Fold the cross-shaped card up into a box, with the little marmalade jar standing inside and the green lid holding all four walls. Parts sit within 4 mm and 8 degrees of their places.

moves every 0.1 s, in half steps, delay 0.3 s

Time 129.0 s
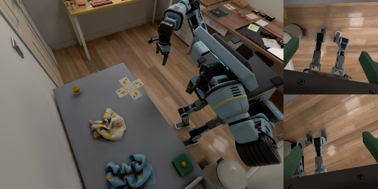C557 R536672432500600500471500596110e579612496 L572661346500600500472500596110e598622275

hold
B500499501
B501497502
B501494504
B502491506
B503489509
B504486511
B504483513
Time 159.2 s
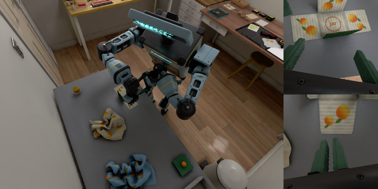C557 R490721371500600500569500573010e444662433 L498715404435573479469500595090e562684344

R500502500500514500500 L477518500495470506500e453482535
L488512496496476505500e465474523
L494506498498488503500e480484513
L498502499499496502500
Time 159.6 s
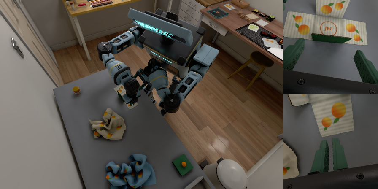C557 R490722371500600500581500559010e445662433 L491718407439568460446500584090e548685355

hold
hold
hold
hold
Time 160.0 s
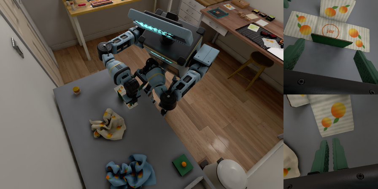C557 R490722371500600500581500559010e445662433 L491719406440567456441500581090e545683356

R502500501
R503500502
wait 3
R501504498 L495504496e501490496
R504506495 L490508493e500480493
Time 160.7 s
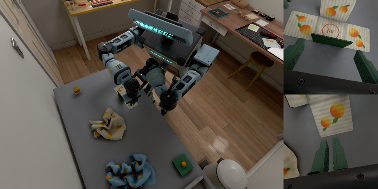C557 R490722371500600500581500559010e445662433 L491719406440567456441500581090e545683356

R507512490 L484512488e500476493
R510520487 L481514485501500498497e502484494
R511528486497496500500 L484512488e504494495
R509532485497494500500 L489510491500500500497
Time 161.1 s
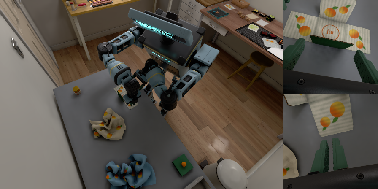C557 R491724370500600500581500559010e446662432 L489721405440567456441500581090e545680356

R507530488499492502500 L494504495
R505526494499490502500 L497502498500500500497
R502518497499492502500 L500500500
R501512498499496502500 L500500503500500500497
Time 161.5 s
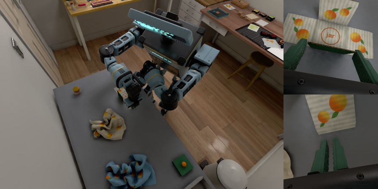C557 R493729367500600499579500561010e447665430 L486723403440567456441500581084e546679355

R500518500499496502500
R498524503499494502500 L500500500500500500497
R490518513
R485508519501500498500 L500500500500500500497
